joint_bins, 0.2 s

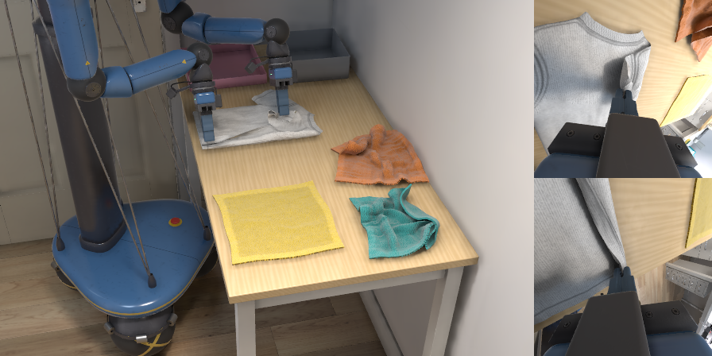R joints -52 -6 100 -28 -103 16, 334 -57 32, 27 -42 -87, 46 -74 49, 4. L joints -4 2 98 21 -83 36, 498 104 58, 24 -38 -89, 47 -76 45, 4. Torso joints 721. Base. Camera 1038 -1524 1093, -27 75 -60, 94 34 0

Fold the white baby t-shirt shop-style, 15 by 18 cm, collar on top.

123 129 122 122 127 133 14 136 123 123 137 138 116 14 128 128 128 128
